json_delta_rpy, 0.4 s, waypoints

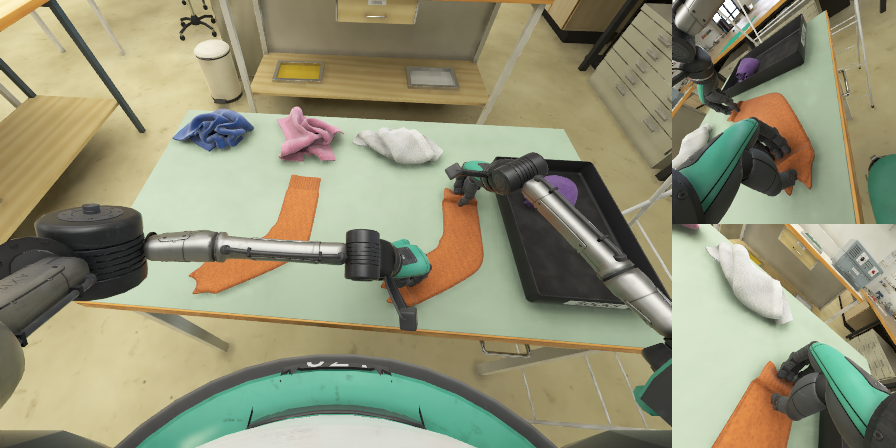R 535 -314 816, 1 0 -100, 99 -11 1, 24, tips 15 27 124, 21 64 126, 4 66 125, -13 64 122, -28 70 109. L 303 -138 816, 0 0 -100, -43 90 0, 23, tips 15 -27 125, 21 -65 125, 4 -65 125, -12 -66 121, -28 -68 109. Base. Head 0 54. Camera 92 0 1370, 54 0 -84, 0 -100 0

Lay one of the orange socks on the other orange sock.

{"right": {"position": {"x": -6.3, "y": 0.5, "z": -3.2}, "rotation": {"roll": 0.0, "pitch": 0.4, "yaw": 0.0}, "grip": 0.11, "thumb": {"thumb_x": 0.0, "thumb_y": 6.3, "thumb_z": 0.0}, "index": {"index_x": 0.0, "index_y": -9.4, "index_z": 0.1}, "middle": {"middle_x": 0.0, "middle_y": -7.6, "middle_z": 0.5}, "ring": {"ring_x": 0.0, "ring_y": -9.9, "ring_z": 0.1}, "little": {"little_x": -0.1, "little_y": -9.5, "little_z": 0.0}}, "left": {"position": {"x": 2.5, "y": -4.1, "z": -3.2}, "rotation": {"roll": 0.5, "pitch": 0.2, "yaw": 0.1}, "grip": 0.10, "thumb": {"thumb_x": 0.0, "thumb_y": -7.8, "thumb_z": 0.0}, "index": {"index_x": 0.1, "index_y": 7.9, "index_z": 0.0}, "middle": {"middle_x": 0.0, "middle_y": 7.2, "middle_z": 0.3}, "ring": {"ring_x": 0.0, "ring_y": 7.0, "ring_z": 0.0}, "little": {"little_x": 0.0, "little_y": 9.4, "little_z": 0.0}}, "base": {"forward": 0.0, "left": -0.1, "turn_left": 0.0}}
